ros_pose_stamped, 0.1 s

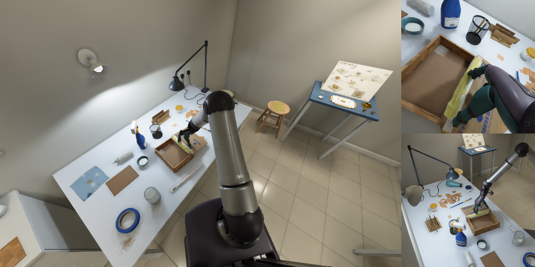R 594 129 84, -27 5 -96, 79 58 -19, 96, tips 15 -13 123, 24 105 124, 6 104 125, -10 40 66, -22 39 59. Base. Camera 18 137 849, 64 -14 -76, -21 -98 0
pose: {position: {x: 0.5942, y: 0.1295, z: 0.0845}, orientation: {x: -0.457, y: -0.878, z: 0.040, w: 0.136}}
gripper: {position: 0.0960}
thumb: {thumb_x: 0.0148, thumb_y: -0.0126, thumb_z: 0.1229}
index: {index_x: 0.0238, index_y: 0.1054, index_z: 0.1244}
middle: {middle_x: 0.0064, middle_y: 0.1045, middle_z: 0.1251}
ring: {ring_x: -0.0096, ring_y: 0.0399, ring_z: 0.0658}
little: {little_x: -0.0215, little_y: 0.0390, little_z: 0.0595}
base: {forward: 0.0000, left: 0.0000, turn_left: 0.000}

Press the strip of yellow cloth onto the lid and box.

pose: {position: {x: 0.5929, y: 0.1294, z: 0.0877}, orientation: {x: -0.457, y: -0.878, z: 0.043, w: 0.140}}
thumb: {thumb_x: 0.0148, thumb_y: -0.0126, thumb_z: 0.1231}
index: {index_x: 0.0238, index_y: 0.1058, index_z: 0.1245}
middle: {middle_x: 0.0062, middle_y: 0.1069, middle_z: 0.1251}
ring: {ring_x: -0.0096, ring_y: 0.0401, ring_z: 0.0658}
little: {little_x: -0.0214, little_y: 0.0390, little_z: 0.0596}
